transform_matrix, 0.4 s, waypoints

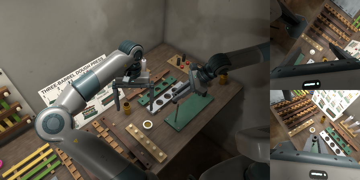R 515 26 239, 20 58 -79, 94 -33 0, 22. L 465 242 311, -19 7 -98, 32 95 0, 128. Base. Camera -39 345 997, 65 -14 -75, -28 -96 -6
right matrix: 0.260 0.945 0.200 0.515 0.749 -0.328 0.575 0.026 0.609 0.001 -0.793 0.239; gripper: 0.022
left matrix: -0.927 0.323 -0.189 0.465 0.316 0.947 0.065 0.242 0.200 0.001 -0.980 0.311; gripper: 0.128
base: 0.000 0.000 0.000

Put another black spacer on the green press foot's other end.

right matrix: 0.260 0.944 0.200 0.513 0.749 -0.329 0.575 0.019 0.609 0.001 -0.793 0.237; gripper: 0.012
left matrix: -0.927 0.323 -0.189 0.465 0.316 0.946 0.066 0.242 0.200 0.001 -0.980 0.311
base: 0.000 0.000 -0.001
